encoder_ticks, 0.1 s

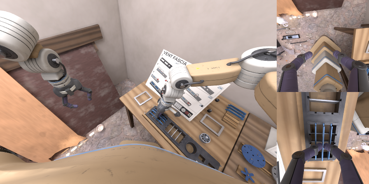R joints 88 11 -110 101 -66 -3 43, 316 -103 63, -6 7 -100, -72 69 9, 0, tips 0 -8 146, 0 8 147. L joints 112 50 -102 134 -84 12 -55, 293 299 209, 0 0 -100, 67 -74 0, 50, tips 0 34 146, 0 -33 147. Torso joints 568. Base. Camera 91 7 608, 58 4 -81, 8 -100 0
3049,2174,792,3198,1295,2017,2536,0,0,-8,146,0,8,147,3318,2620,883,3572,1096,2188,1424,50,0,34,146,0,-33,147,568,0,0,2048

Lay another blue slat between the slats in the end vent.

3050,2173,793,3199,1294,2017,2538,6,0,-12,146,0,12,147,3318,2620,883,3572,1096,2188,1424,50,0,34,146,0,-33,147,568,0,0,2048
